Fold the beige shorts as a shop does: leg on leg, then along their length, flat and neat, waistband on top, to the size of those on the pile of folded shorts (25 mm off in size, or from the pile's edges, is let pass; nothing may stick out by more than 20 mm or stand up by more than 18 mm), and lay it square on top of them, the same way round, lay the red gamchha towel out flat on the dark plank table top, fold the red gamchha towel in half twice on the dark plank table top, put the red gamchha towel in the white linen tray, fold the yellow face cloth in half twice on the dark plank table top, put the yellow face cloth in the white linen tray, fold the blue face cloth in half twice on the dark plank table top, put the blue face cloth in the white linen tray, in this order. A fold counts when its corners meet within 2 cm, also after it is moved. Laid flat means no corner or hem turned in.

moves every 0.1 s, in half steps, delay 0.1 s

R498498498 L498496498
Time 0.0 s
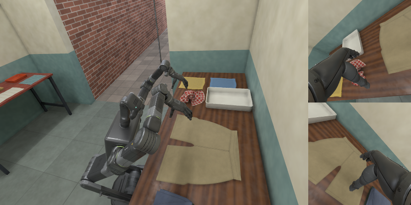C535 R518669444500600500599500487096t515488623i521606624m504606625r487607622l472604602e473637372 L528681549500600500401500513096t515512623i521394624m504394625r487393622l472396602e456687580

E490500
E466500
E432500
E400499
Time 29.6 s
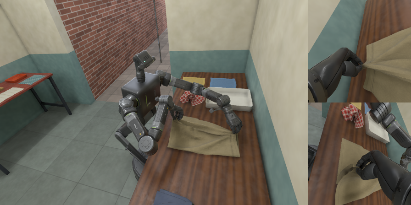C535 R511705481495599486571513569000t516544622i522558625m505558625r488554622l472556609e466686405 L607723453521598493479511597000t513453621i519442626m503445624r488450622l472447609e563690549

hold
hold
hold
hold
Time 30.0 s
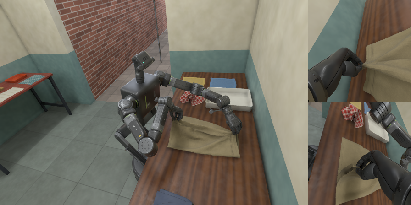C535 R511706480495599487571512569000t516544622i522558625m505558625r488554622l472556609e466686405 L606723451521598493480511597000t513453621i519442626m503445624r488450622l472447609e563690549

hold
hold
hold
R502500511498500501500 L500498504498500501500
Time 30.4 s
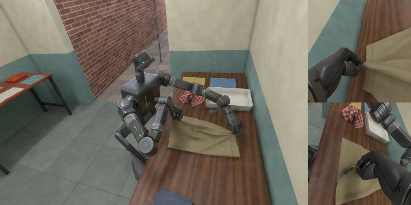C535 R511706480496599487571513569000t516544622i522558625m505558625r488554622l472556609e466686405 L606723452521598493480511597000t513453621i519442626m503445624r488450622l472447609e563690550

R505502523496500500500 L501500509496500500500
R509506537494500502500 L502502515494500502500
R513510546494500502500 L505504518492500503500
R515514550492500503500 L504504517489500502500
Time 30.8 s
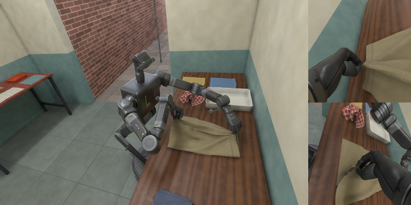C535 R512707485495599484571515568000t516544622i522558625m505558625r488554622l472556609e471686408 L607724453520598491479514597000t513453621i519442626m503445624r488450622l472447609e563691552

R514516548491500501500 L504506517489500502500
R513518546491500501500 L504508517492502503500
R512518545492500503500 L504506514492502503500
R511520543492500503500 L503508512492500503500
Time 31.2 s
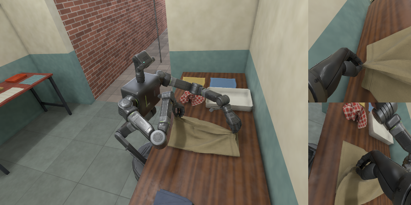C535 R516710494493597478571520568000t516544622i522558625m505558625r488554622l472556609e482686416 L608725456518597484480519596000t513453621i519442626m503445624r488450622l472447609e563694556

R511520543491500501500 L503506512491500501500
R510522541489500502500 L500508512494500502500
R510524538489500502500 L500508512494502502500
R509526537490500504500 L502510511494502502500
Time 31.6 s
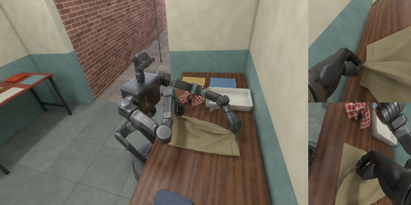C535 R518715502491596472571526566000t516544622i522558625m505558625r488554622l472556609e490686425 L608727458517596479480524595000t513453621i519442626m503445624r488450622l472447609e562696560

R511528536492500503500 L502510511494500502500
R508532535490500504500 L501510509494500502500
R508534535489500502500 L500510507494500502500
R507536533489500502500e525490539 L500512507494502502500
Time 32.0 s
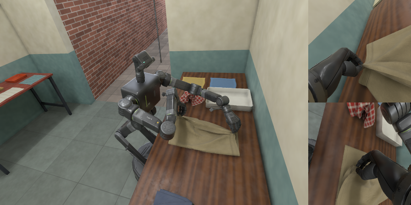C535 R520721509489593466570532564000t516544622i522558625m505558625r488554622l472556609e495686434 L609730460516596475480528594000t513453621i519442626m503445624r488450622l472447609e562699562

R509538532489500502500e524478534 L500512507494500502500
R508540528490500504500e523484535 L500512507494500502500
R508540528490500504500 L499514506494500502500m502508496
R505534523492500503500 L499512506496502500500
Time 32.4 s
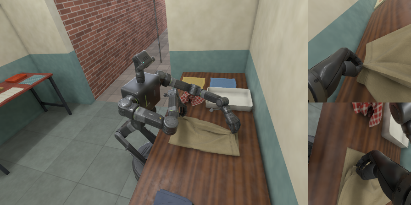C535 R522729515486590459569538561000t516544622i522558625m505558625r488554622l472556609e500684441 L610733461514595471480531593000t513453621i519442626m503445624r488450622l472447609e561701564

R504524517494500502500 L499506503
R500512507497500499500
hold
hold
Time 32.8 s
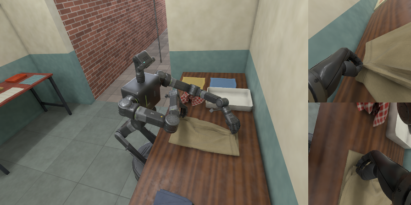C535 R523734518486588455569541560000t516544622i522558625m505558625r488554622l472556609e502685447 L610734462514594469481533592000t513453621i519442626m504445624r488450622l472447609e560703565

R497498499
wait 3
L496496498
hold
hold
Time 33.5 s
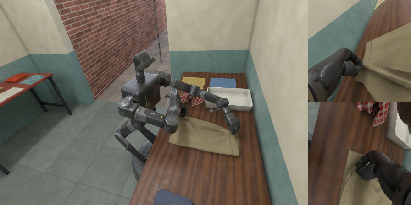C535 R523734518486588456569541560000t516544622i522558625m505558625r488554622l472556609e502686447 L610734462514594470481533592000t513453621i519442626m504445624r488450622l472447609e560703565

hold
R498500504 L499498503
R498502508 L499502506
R501506516 L499506510
R503506519 L500508512
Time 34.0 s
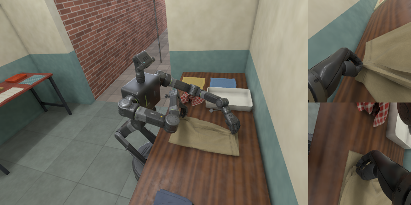C535 R523734519486588455569541560000t516544622i522558625m505558625r488554622l472556609e502686447 L610735462514594470481533593000t513453621i519442626m504445624r488450622l472447609e560703565

R502508522 L501508513
R502508522 L501506513
R502508518498500501500 L500506512
R501504513 L501504509
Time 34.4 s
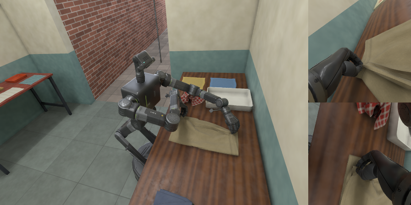C535 R525736523486588455569541560000t516544622i522558625m505558625r488554622l472556609e503687451 L610737465514594470481533592000t513453621i519442626m504445625r488450622l472447609e560704567

R499502506500500500500
hold
hold
hold
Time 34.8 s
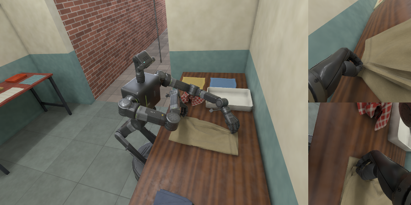C535 R525737524485588455569542560000t516544622i522558625m505558625r488554622l472556609e504687453 L611738466514594470481533592000t513453621i519442626m504445625r488450622l472447609e559704568

hold
R499496503t502521490i498486495m500493497 L498496501497500499500t506478489i501520492m500508497
Rt502519492i498488496m500494498 Lt504491496i501512496m500503499r499496500l500496500
R499498506t501512495i499491497m500496499r500502500l500502500 L498498504t501508502i499500499m500496500r500492500l500491500
R502498506t500500499i500497499m499499500r500505500l500505500 L498496504t500512503i497500499m500495501r500493500l500495500
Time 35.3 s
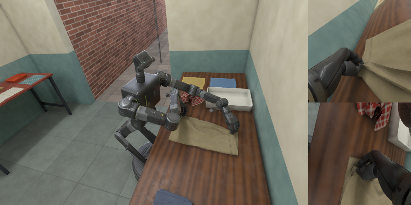C535 R525737524485588455569542560000t516544622i521558625m505558625r488554622l472556609e504687453 L611737466514594469481534592000t515452621i524443626m504447624r488449622l472447609e559704569

R502498506t500486502i501506500m499506500r500511500l500509500 L498496504t501519503i498494499m500489501r500491500l500494500
R502496506t500490502i500502500m500502500r500505500l500505500 L498496504t501511502i499497500m500496501r500497500
R502496506t500485502i500508501m500507501r500507500l500507500 L496496505t500508500i500493500m500494500r500493500l500493500
R502496503t500495501i500503501m500503501r500502500l500503500 L497496507t500502500i500497500m500498500r500496500
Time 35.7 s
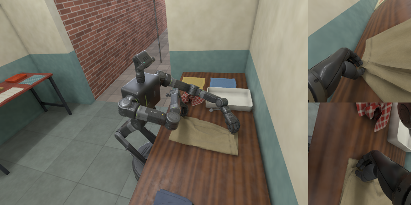C535 R526737526485588455569542560012t515534624i521561625m504561625r488562622l472564609e504687455 L611737467514594468481534592015t515469624i521439625m504438625r488439621l472438609e559704569

R502496503t500493500i500507500m500508500r500507500l500507500 L497494507t500506500i500492500m500493500r500492500l500491500
R502496503t500499500i500501500m500502500r500502500l500502500 L497494507t500502500i500497500m500497500r500497500l500497500
R502494503t500495500i500506500m500506500r500506500l500506500 L497494507t500507500i500493500m500493500r500493500l500493500
R504494502t500499500i500502500m500501500r500501500l500502500 L497494507t500502500i500498500m500498500r500498500l500498500
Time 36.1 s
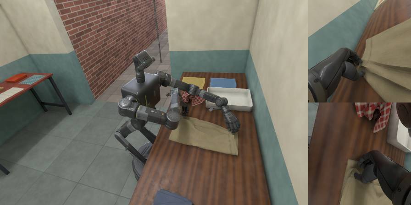C535 R527736527485588455568542560026t515526625i521567625m504568626r488568622l472570609e505687456 L611737468514594468481534592026t515474624i521432625m504433625r488432622l472430609e559704571

R504494502t500493500i500507500m500506500r500506500l500507500 L495494508502500499500t500506500i500494500m500494500r500494500l501494500
R503492501502500499500t500498500i500501500m500501500r500501500l500501500 L495490508t500503500i500498500m500498500r500498500l501498500
R502484499506500498500t500494500i500505500m500505500r500505500l500505500 L495486508504500500500t500505500i500496500m500495500r500495500l500495500
R502476499510500496500t500499500i500501500m500501500r500502500l500501500 L496478509506500498500t500503500m500498500r500498500l500498500
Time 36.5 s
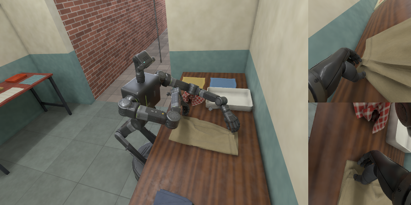C535 R528735527485588455569542560036t515522625i521572626m504572626r488572622l472575609e505686456 L611736470514594469481533592036t515479624i521427625m504427625r488426622l473425610e559704572

R503470498514500496500t500496500i500504500m500504500r500504500l501504500 L494472509508500497500t500503500i500497500m500497500r500497500l500497500
R503464498516500495500t500499500i500501500m500501500r500501500l501501500 L494466509510500496500t500502500i500498500m500498500r500498500l500498500
R505458497517500494500t500497500i500503500m500503500r500503500l500503500e497476469 L492462510512500497500t500502500i500498500m500498500r500498500l500498500
R505454497519500493500i500501500r500501500l500501500e498460463 L494456509514500496500t500502500m500498500l500498500
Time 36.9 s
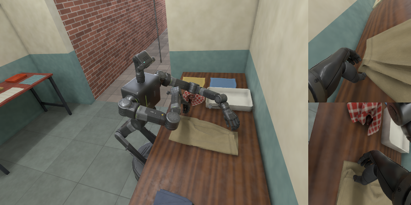C535 R529730527488592463570535563042t515518625i521575626m504575626r488576622l473578610e504686452 L610732472516595474481529594043t515482624i521424625m504424625r488423622l473421610e561701574

R504450495523500492500t500498500i500502500r500502500l500502500e496452457 L492454510516500495500m500499500r500499500
R504448495523500492500e493456455 L492454510516500495500
R504456495520500494500e492464462 L494460509514500496500
R502466496516500495500e493474474 L494468506510500496500
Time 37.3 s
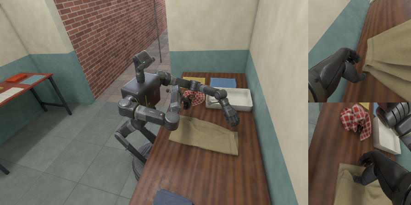C535 R530721527493597477571522567046t515517625i521577626m504577626r488578622l473580610e503678444 L609724474519597483482520596046t515484624i521423625m504422625r488422622l472420610e563696574

R499482498e495488484 L495482503
hold
hold
L497498499
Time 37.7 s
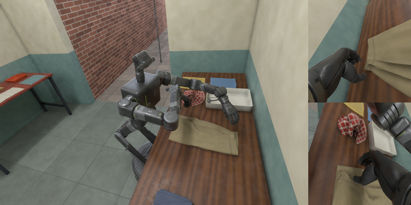C535 R531717527495598483571515568046t515516625i521578626m504577626r488578622l473580610e502674441 L609720475520597487482516597046t515484624i521423625m504422625r488422622l472420610e564693573

R499498498
R499500491502500499500t500501500i500499500m500499500r500499500l500499500e496494486 L489498498503502501500t500497500i500501500m500501500r500501500l500502500
R502502477507496496500e486492466 L475500497506506501500t501492499i500503500m500502500
R506510461510492494500t500502500r500496500l500496500 L458504494508510502500t500497500m500504500r500504500l500503500
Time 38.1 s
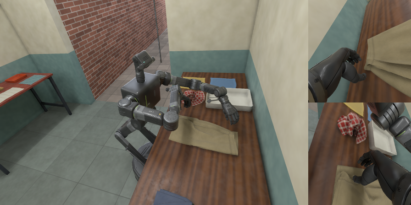C535 R531717526495599484571514569045t515517625i521577626m504577626r488578622l473580610e502674440 L608720475520597488483515597044t515483624i521423625m504423625r488422622l472421610e564693573

R508518445515490490500t501508499i500496499m500497499 L444510493512514504500t501491499i500505500l500503500
R509528440515490490500t500502500i500497500l500500499 L438516492513516506500t500500501i500501500r500502500l500500499
R507532444515490490500t500505499i500497499r500498500l500498500 L444522493512514504500t500497500i500502500m500501500r500502500l500503500
R507536455510492494500t501512497i500493499m500496499r500498500l500497500 L452528495509512504500t500492498i500505499m500504499r500503500l500503500
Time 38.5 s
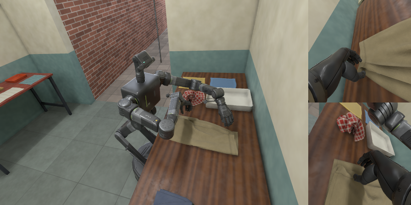C535 R534722516502600493567504574038t515521624i521574625m504574625r488574622l473577609e494678428 L597723474516599494492507599035t515477624i521427625m504426625r488426622l472423609e564693572

R505538466507494496500t500501500i500499500m500500501r500498500 L463534498507508503500t500499500i501500500m500501500
R503542475t500507499i500496500m500498500 L472538497504504502500t500495499i500502500m500502500e494510499
R500550481t499494502i500501501m500499501 L481546496t499506502i500499501m500500501
R497550488502500499500 L488546496t500505501
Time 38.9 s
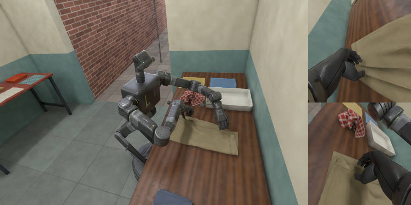C535 R535730510505600498564499577027t516528623i521569625m504572625r488572622l472574609e486684420 L591730474514599497496503600027t515472623i521430625m504429625r488428622l472426609e563696572

R497542492 L492544498
R498528497t500498500 L493530497t500502500
L496512498
hold
